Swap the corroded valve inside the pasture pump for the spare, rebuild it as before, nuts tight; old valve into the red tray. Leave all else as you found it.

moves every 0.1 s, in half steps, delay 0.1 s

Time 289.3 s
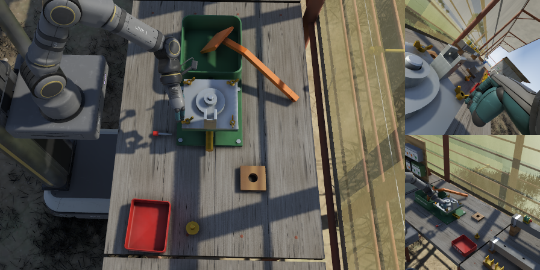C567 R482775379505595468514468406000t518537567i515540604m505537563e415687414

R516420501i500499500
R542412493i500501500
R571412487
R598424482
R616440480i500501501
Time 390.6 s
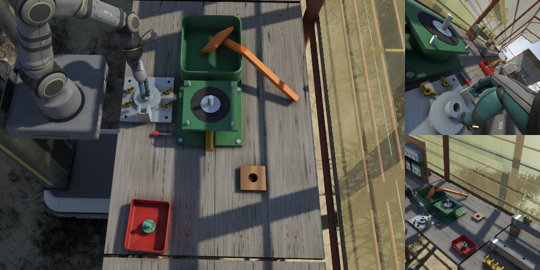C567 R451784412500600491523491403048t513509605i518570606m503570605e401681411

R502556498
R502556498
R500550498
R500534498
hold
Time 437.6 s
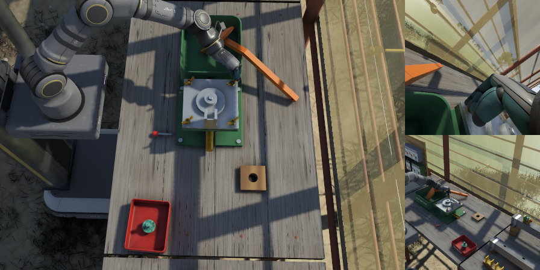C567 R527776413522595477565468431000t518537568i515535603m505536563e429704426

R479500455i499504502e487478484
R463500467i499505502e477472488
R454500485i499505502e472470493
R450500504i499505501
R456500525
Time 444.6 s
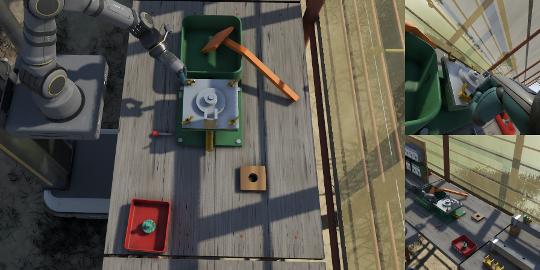C567 R483776414522595476565468431000t518537568i513547606m505536563e404684419

R551500518i501493498
R554502495i500498499
R546500474i500497499
R532500459i500498500
R514500448
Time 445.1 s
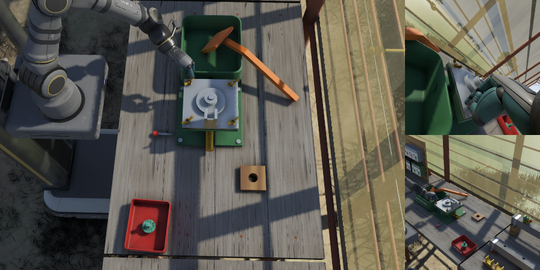C567 R491776416522595477565468431000t518537568i515536603m505536563e408687421

R494500450i499503501
R475500456i499505502
R461500471
R453500489i499505502
R453500510
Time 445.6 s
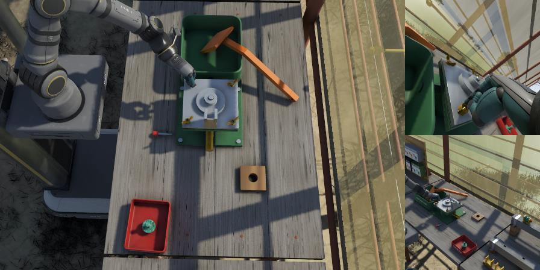C567 R489776408523595477565468431000t518537568i515540604m505536563e405684418

R459500529
R474500540
R493502546
R511502545
R530502537
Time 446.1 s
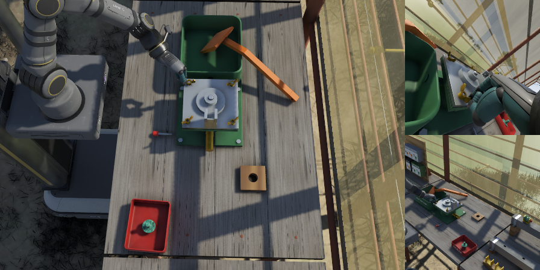C567 R483776414522595476565468431000t518537568i514545606m505536563e404684419

R544500524
R553502501i501496499
R549500482i500497499
R537500464
R519500453
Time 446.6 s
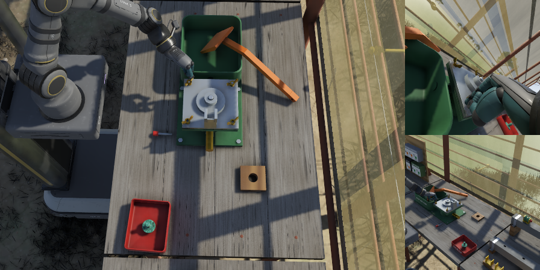C567 R491776416522595477565468431000t518537567i515537604m505536563e408687422

R500500449
R482500453
R466500464
R456502483i499504501
R449502502i499504501
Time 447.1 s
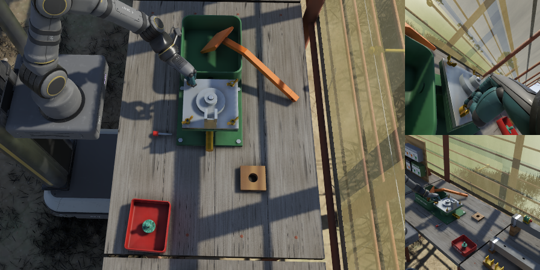C567 R490776409523595477565468431000t518537568i515538604m505536563e406685418

R455500521i499503501
R467500537
R485500546i499503501
R504500548i500499500
R523500540i500498500
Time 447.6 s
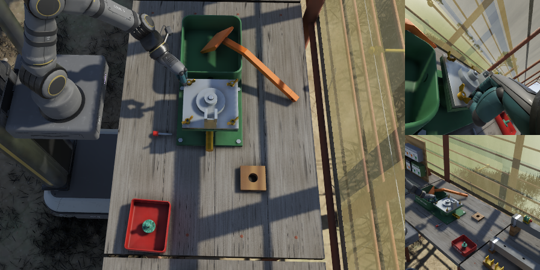C567 R483776412522595477565468431000t518537568i514545606m505536563e404684418

R539500529i501495499
R552502514
R551502490i500497499
R541502469
R527500454
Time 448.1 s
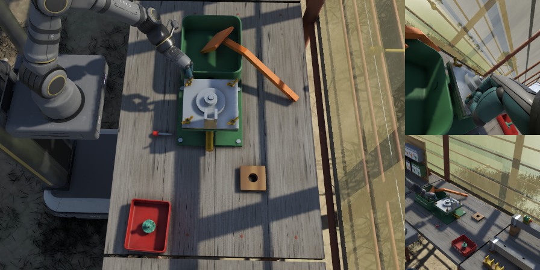C567 R490776417522595477565468431000t518537568i515538604m505536563e408687422

R508500449
R488500451i499504501
R470500461
R456500476
R450500496i499504502
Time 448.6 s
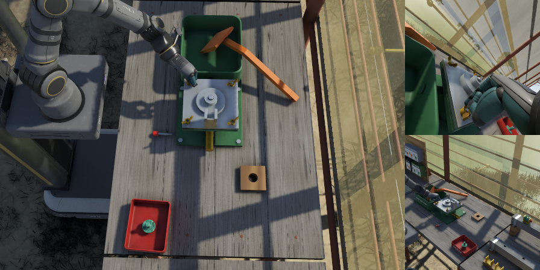C567 R490776409523595477565468431000t518537568i515538603m505536563e407685418

R452500516i499504502
R464500534i500500501
R481502545i500499500
R499502547i500499500
R519502541i500498499
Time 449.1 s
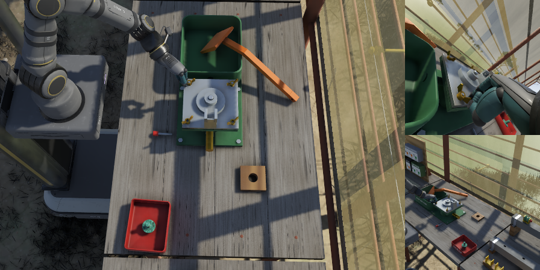C567 R483776412523595477565468431000t518537568i514546606m505536563e404684418

R535500530
R550500516i501496499
R547502501i500498499
R533500493i500499500
hold
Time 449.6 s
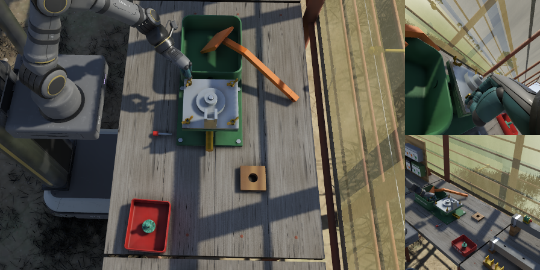C567 R488776417522595477565468431000t518537568i515538604m505536563e407686421

Ri500501500
Ri500503501
Ri499505502
hold
Ri499505502
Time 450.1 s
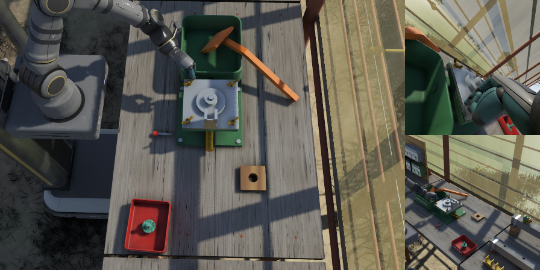C567 R490776416522595477565468431000t518537568i515537603m505536563e408687422

R500486498
R496468499i499504501
R494456483500508500500i499504501
R494454460500520500500i499504501
R495464436500534500500i499505501
